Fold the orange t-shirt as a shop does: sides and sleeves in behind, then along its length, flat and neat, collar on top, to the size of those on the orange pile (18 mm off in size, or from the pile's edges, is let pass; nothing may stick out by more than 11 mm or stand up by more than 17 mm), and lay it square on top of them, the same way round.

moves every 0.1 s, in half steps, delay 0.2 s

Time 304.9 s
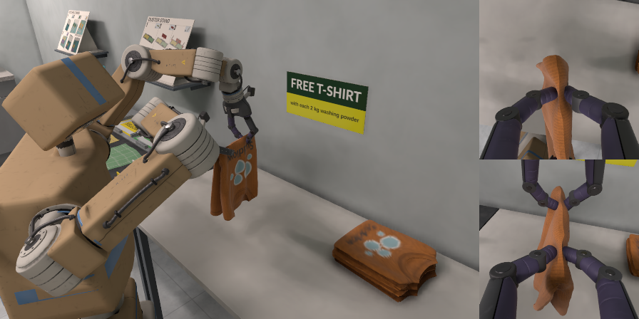C526 R486611491554549569579500439002t500490644i500508644e475566398 L501611510518596523579500439003t500511644i500491644e434549504

B541494439
B540495440
B536496446
Ri500466477 B532496452
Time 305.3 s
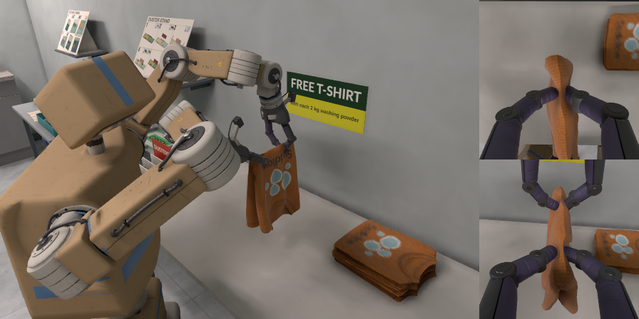C526 R511611476564549559567500426002t500490644i500508644e483566386 L529611492522596520568500426003t500511644i500491644e461549498

B525497463
R495496499 B517498474
hold
hold
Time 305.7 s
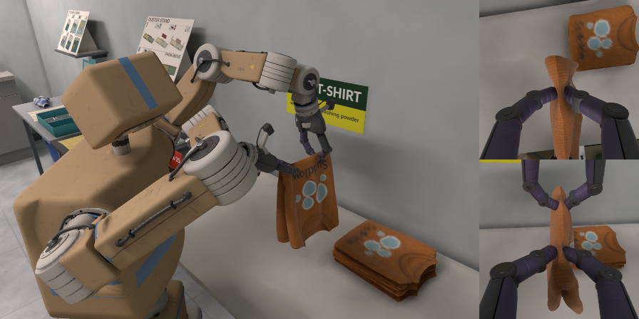C526 R529611461572549550557500418002t500490644i500508645e489565376 L549611474524596517557500418003t500511644i500491644e482548490

hold
hold
hold
hold
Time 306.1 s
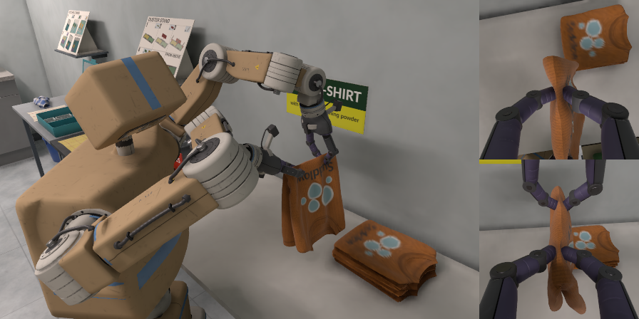C526 R530611459573549548555500417002t500490644i500508645e489565374 L550610471525596516555500417003t500511644i500491644e484548489

hold
hold
hold
hold
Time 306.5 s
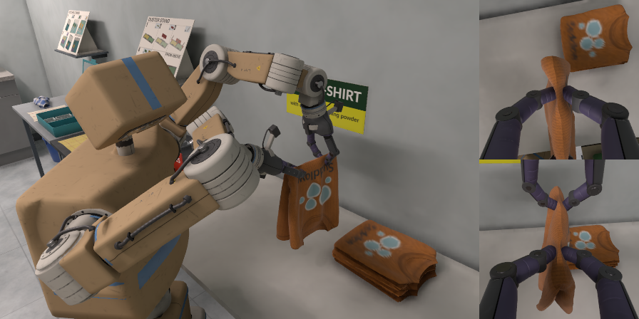C526 R531611458573549548555500417002t500490644i500508645e489566374 L551611471524596516555500417003t500511644i500491644e485549488

hold
hold
hold
hold
